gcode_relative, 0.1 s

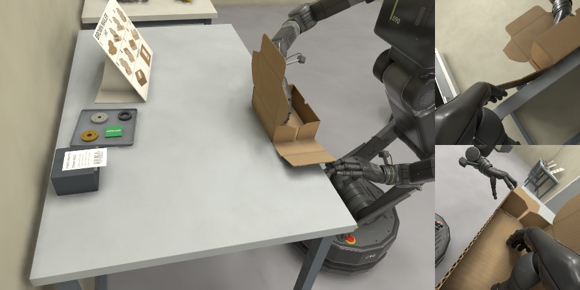R 416 -52 817, 1 1 -100, 3 100 1, 79, tips 15 -1 125, 21 93 125, 4 94 125, -13 94 121, -28 95 107. L 336 246 767, 82 -17 -54, -53 11 -84, 96, tips 15 10 123, 21 -104 125, 4 -104 125, -12 -104 122, -28 -101 104. Base. Camera 925 904 1551, -21 -73 -65, -97 24 4

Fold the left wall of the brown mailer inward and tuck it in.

T1 G91 G1 X0.0 Y0.0 Z0.0 A0.0 B0.0 C0.0 S64.5
T2 G91 G1 X0.2 Y-3.9 Z16.5 A0.1 B0.6 C0.1 S95.5
